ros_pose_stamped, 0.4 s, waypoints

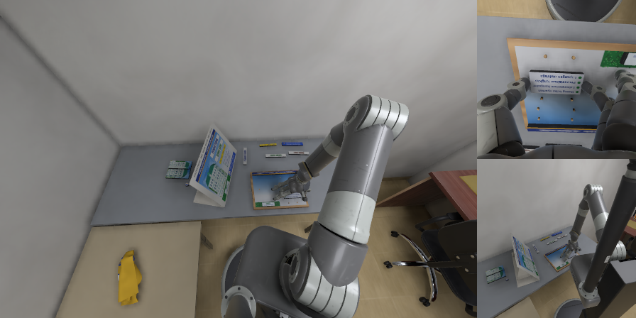R 488 10 39, 0 0 -100, -38 92 0, 98, tips 0 -62 176, 30 110 167, 0 59 178, -30 111 167. Base. Camera 7 180 989, 53 19 -83, 33 -94 0
pose: {position: {x: 0.4880, y: 0.0102, z: 0.0391}, orientation: {x: 0.194, y: -0.981, z: -0.001, w: 0.001}}
gripper: {position: 0.0984}
thumb: {thumb_x: 0.0000, thumb_y: -0.0622, thumb_z: 0.1759}
index: {index_x: 0.0303, index_y: 0.1101, index_z: 0.1674}
middle: {middle_x: 0.0000, middle_y: 0.0595, middle_z: 0.1779}
ring: {ring_x: -0.0303, ring_y: 0.1111, ring_z: 0.1674}
base: {forward: 0.0000, left: 0.0000, turn_left: 0.000}

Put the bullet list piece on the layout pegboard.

pose: {position: {x: 0.4880, y: 0.0103, z: 0.0400}, orientation: {x: 0.194, y: -0.981, z: -0.001, w: 0.001}}
gripper: {position: 0.1053}
thumb: {thumb_x: 0.0000, thumb_y: -0.0665, thumb_z: 0.1759}
index: {index_x: 0.0303, index_y: 0.1097, index_z: 0.1676}
middle: {middle_x: 0.0000, middle_y: 0.0634, middle_z: 0.1779}
ring: {ring_x: -0.0303, ring_y: 0.1117, ring_z: 0.1670}
